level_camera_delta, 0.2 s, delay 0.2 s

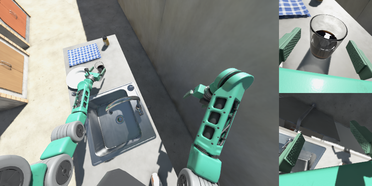R 326 533 154, 0 100 0, 88 0 -48, 104. L -384 733 529, 16 32 93, 99 0 -17, 104. Base. Camera 804, 0 93 36, 100 0 0

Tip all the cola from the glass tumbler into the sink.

R500500500 L508525545500500499489 B500500500
